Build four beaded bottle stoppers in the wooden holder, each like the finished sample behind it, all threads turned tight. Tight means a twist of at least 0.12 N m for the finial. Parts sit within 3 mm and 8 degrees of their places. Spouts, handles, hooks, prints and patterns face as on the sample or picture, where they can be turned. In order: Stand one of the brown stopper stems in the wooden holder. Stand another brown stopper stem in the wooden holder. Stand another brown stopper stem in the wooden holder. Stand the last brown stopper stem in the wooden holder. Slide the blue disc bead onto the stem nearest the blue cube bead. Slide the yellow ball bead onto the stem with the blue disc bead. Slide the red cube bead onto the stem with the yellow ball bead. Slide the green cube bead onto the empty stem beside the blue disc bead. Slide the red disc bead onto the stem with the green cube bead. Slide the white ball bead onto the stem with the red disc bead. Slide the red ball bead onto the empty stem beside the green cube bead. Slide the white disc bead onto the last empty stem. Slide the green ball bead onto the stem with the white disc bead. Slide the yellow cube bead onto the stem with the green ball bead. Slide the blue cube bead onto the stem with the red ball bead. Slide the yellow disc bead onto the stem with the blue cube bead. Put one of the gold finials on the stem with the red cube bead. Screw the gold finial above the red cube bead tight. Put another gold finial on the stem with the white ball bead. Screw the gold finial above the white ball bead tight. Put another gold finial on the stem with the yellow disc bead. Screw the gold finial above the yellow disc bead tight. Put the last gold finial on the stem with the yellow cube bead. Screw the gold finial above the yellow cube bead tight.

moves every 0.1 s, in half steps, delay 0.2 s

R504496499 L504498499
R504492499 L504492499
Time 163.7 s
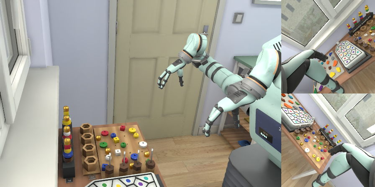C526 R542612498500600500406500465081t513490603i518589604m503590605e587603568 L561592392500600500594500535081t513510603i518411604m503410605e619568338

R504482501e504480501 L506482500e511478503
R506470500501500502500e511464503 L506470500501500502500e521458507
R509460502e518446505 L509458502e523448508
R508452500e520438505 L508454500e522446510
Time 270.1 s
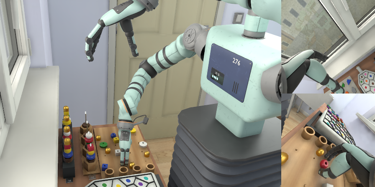C526 R498669444501600501491501400034t512516604i520563606m506563605e518609535 L488543382500600500593500537081t513510603i518411604m503410605e565509339

hold
Rt500502500i500497500m500497500
Rt500505500i500494500m500495500
hold
Rt500504500i500494500m500495500
Rt500504500i500495500m500495500
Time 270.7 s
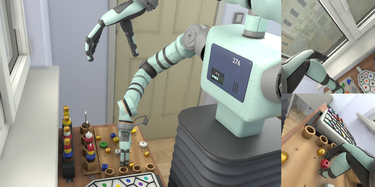C526 R498670444500600501491501400030t513518604i520560606m506560605e519609535 L488543382500600500593500537081t513510603i518411604m503410605e565509339

Rt500504500m500495500
Rt500499500i500498500m500499500
Rt500504499i500497499m500499499
Rt501508498i499495499m499498499
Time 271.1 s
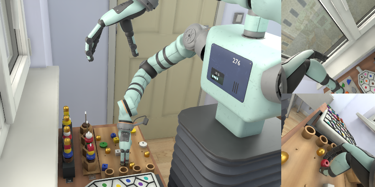C526 R498670444500600501491501400021t513521605i520555606m506554605e519609535 L488543382500600500593500537081t513510603i518411604m503410605e565509339

Rt501512497i499494498m499496498
R501496502t501510497
R497484503t501511498i499493498m500495499
R491468507t501510498
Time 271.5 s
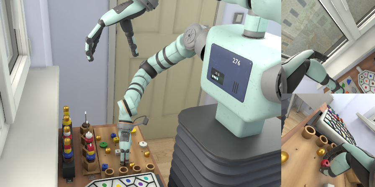C526 R498670444500600501491501400019t513523604i520554606m505554605e519609535 L488543382500600500593500537081t513510603i518411604m503410605e565509339

R476446517e484470517
R458428528500502500500
R448422536500504500500
R442424539500504500500
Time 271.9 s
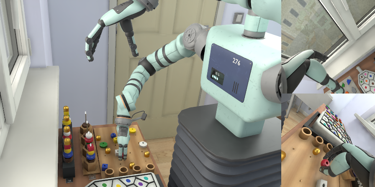C526 R494663446500600500491500400018t513523604i520553605m505553605e516605537 L488543382500600500593500537081t513510603i518411604m503410605e565509339

R439430542
R434436546500504500500
R429452549500506500500
R423470551
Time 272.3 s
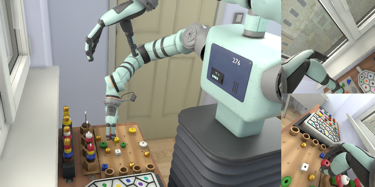C526 R480645456500600500488500401018t513523604i520553605m505553605e510588545 L488543382500600500593500537081t513510603i518411604m503410605e565509339

R423484551500504500500
R430492547500506500500
R450496535
R471498521502502501500
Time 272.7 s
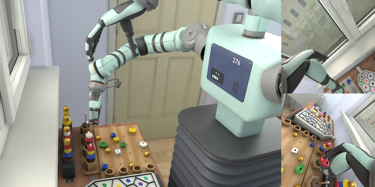C526 R464640466501600500485500401018t513523604i520553605m505553605e509584546 L488543382500600500593500537081t513510603i518411604m503410605e565509339

R490498509
hold
hold
hold
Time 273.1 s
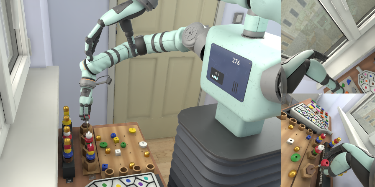C526 R456640471501600500483500401018t513523604i520553605m505553605e508584545 L488543382500600500593500537081t513510603i518411604m503410605e565509339

R501502498
R501506498
R503510497
R504514499
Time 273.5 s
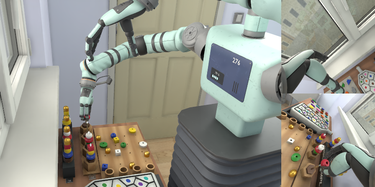C526 R456641471501600500483501401018t513523604i520553605m505553605e508584545 L488543382500600500593500537081t513510603i518411604m503410605e565509339

R504516499
R504518499
R502524499
R502530499
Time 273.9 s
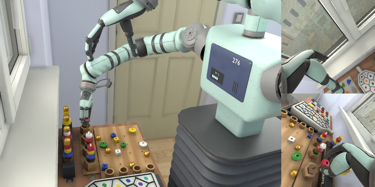C526 R456645471501600500483501401018t513523604i520553605m505553605e509587544 L488543382500600500593500537081t513510603i518411604m503410605e565509339

R502532499
R502534499
R504534499
R504530499
